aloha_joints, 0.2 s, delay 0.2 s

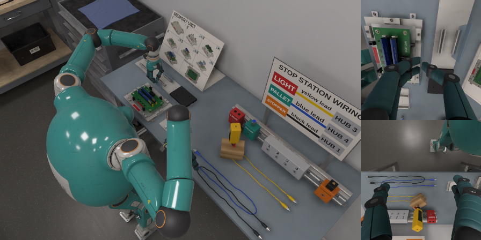R joints 94 125 -46 143 137 -100 -42, 170 -329 292, 1 0 -100, 0 100 0, 126, tips 0 -75 146, 12 74 147, -12 74 147. L joints 85 60 -70 101 -86 90 56, 457 195 109, -3 1 -100, 100 -6 -3, 0, tips 0 8 145, 12 -6 146, -12 -7 146. Torso joints 484. Base. Camera -161 -735 1206, 38 46 -80, 73 -68 -4
[1.486, 1.053, -1.217, 1.764, -1.509, 1.574, 0.971, 0.00, 0.000, 0.008, 0.145, 0.012, -0.006, 0.146, -0.012, -0.007, 0.146, 1.633, 2.190, -0.798, 2.495, 2.395, -1.737, -0.734, 1.00, 0.000, -0.075, 0.146, 0.012, 0.074, 0.147, -0.012, 0.074, 0.147, 0.484, 0.000, 0.000, 0.000]

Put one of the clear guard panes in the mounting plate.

[1.474, 1.048, -1.215, 1.855, -1.496, 1.570, 1.062, 0.00, 0.000, -0.020, 0.127, 0.012, 0.017, 0.134, -0.012, 0.016, 0.134, 1.634, 2.191, -0.798, 2.495, 2.395, -1.737, -0.734, 1.00, 0.000, -0.075, 0.146, 0.012, 0.074, 0.147, -0.012, 0.074, 0.147, 0.484, 0.000, 0.000, 0.000]
